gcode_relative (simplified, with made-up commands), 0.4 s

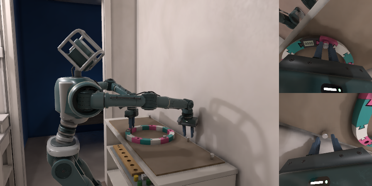R 674 -189 57, 18 14 -97, -61 79 0, 36. L 400 117 56, 0 0 -100, 79 61 0, 19. Base. Camera -95 -1328 512, 35 92 -14, 93 -36 0

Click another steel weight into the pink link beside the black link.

T1 G91 G1 X-0.2 Y-0.3 Z-11.4
T2 G91 G1 X0.4 Y-0.2 Z-15.2 A0.0 B0.0 C0.0 S10.2
